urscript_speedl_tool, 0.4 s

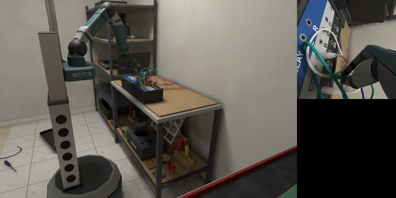R -53 396 1654, 58 82 -3, 15 -6 99, 0, tips 10 42 124, 16 55 127, 6 44 69. Base. Camera 1339, 0 35 94, 100 0 0

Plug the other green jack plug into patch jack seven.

speedl(in_tool([0.001, 0.000, -0.002, 0.00, 0.00, 0.00]), a=5)
rq_move(227)
set_thumb([0.002, -0.048, 0.008])
set_index([-0.008, 0.051, 0.003])
set_middle([0.000, -0.001, 0.011])
set_base([0.000, 0.000, -0.002])
